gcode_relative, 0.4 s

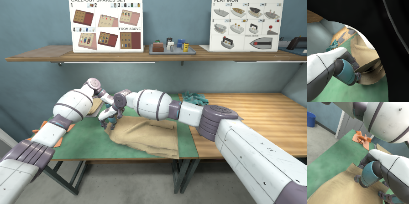R 710 274 829, 1 0 -100, 5 100 0, 0, tips 22 49 151, 29 69 154, 6 68 153. L 831 263 830, 1 -4 -100, 6 100 -4, 0, tips 22 -51 151, 29 -70 154, 6 -68 153. Base. Head 0 37. Camera 224 0 1402, 80 0 -60, 0 -100 0

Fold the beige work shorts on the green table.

T1 G91 G1 X-0.2 Y-1.9 Z13.7
T1 M100 (thumb) -0.3 1.7 -0.7
T1 M100 (index) 0.0 -1.2 -0.6
T2 G91 G1 X-0.3 Y-1.8 Z13.0 A0.0 B0.0 C0.0 S0.6
T2 M100 (thumb) 0.0 -1.3 0.0
T2 M100 (middle) 0.3 1.6 0.3
